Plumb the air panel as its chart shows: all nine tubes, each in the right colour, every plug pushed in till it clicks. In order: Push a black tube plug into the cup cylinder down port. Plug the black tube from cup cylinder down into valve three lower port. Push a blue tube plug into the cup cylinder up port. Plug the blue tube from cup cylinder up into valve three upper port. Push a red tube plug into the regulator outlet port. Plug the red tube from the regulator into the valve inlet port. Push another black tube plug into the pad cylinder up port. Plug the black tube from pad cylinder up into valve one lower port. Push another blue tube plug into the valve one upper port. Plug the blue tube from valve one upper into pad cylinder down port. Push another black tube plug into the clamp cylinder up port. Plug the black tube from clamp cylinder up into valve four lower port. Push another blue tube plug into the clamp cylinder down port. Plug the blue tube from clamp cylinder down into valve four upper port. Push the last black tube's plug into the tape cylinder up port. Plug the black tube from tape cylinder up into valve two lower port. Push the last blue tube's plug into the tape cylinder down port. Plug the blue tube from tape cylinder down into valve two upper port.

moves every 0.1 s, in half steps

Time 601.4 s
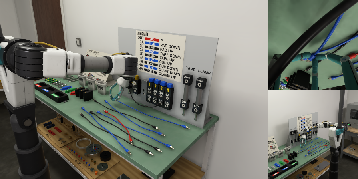C523 R466655575456587520445491417008t500487699i506509697m497508697e493562470

R445482443502536486500e545448429
R443482443502542484500e537444439
R441482443502544486500e527448452
R441480445502546486500
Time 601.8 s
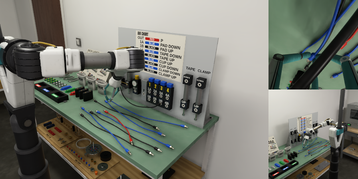C523 R458652565471591530427499432008t500487699i506509697m497508697e500553460

R441478445502546486500
R443474447504546486500t500519493i485486492m514486492
R445468453504546486500
R453456461504546486500
